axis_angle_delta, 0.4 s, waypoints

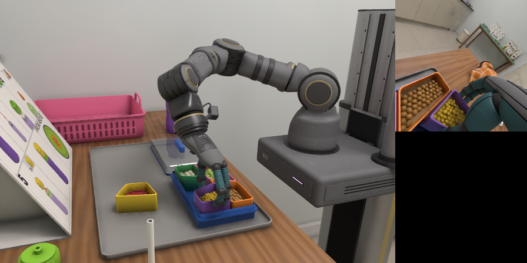R 446 214 57, -1 1 -100, -19 98 1, 52, tips 13 7 104, 18 73 105, 4 70 105. Base. Camera 658 731 368, -31 -89 -32, -94 33 2

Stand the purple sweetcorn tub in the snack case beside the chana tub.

position: 0.0 0.1 -0.9; rotation: 0.82 -0.43 -0.38 0.1; gripper: 3.8; thumb: 0.1 1.2 -0.1; index: 0.0 -0.8 0.0; middle: 0.0 -0.5 0.0
base: 0.0 0.0 0.0
